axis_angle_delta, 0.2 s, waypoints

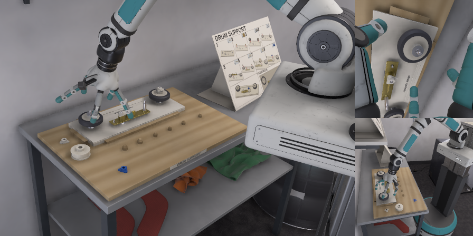R 706 -71 118, 30 -3 -95, 46 -87 17, 129, tips 0 -73 147, 112 -36 129, 43 59 147, -42 59 147, -112 -36 129. Base. Camera 43 900 748, 32 -81 -50, -91 -40 7

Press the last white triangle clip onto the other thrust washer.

position: 2.2 3.2 0.7; rotation: 0.35 -0.39 -0.85 16.7; gripper: 13.0; thumb: 0.0 0.0 0.0; index: 0.0 0.0 0.0; middle: 0.0 0.0 0.0; ring: 0.0 0.0 0.0; little: 0.1 0.1 0.0
base: 0.0 0.0 0.0
